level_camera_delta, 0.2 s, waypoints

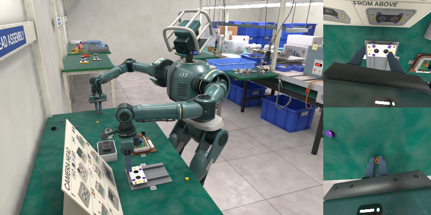R -429 614 1531, -1 100 0, -89 0 -46, 11. L -129 539 807, 2 100 -1, -13 1 99, 63. Base. Camera 1434, 0 36 93, 100 0 0

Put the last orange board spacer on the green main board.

R507485490500500500498 L500500500
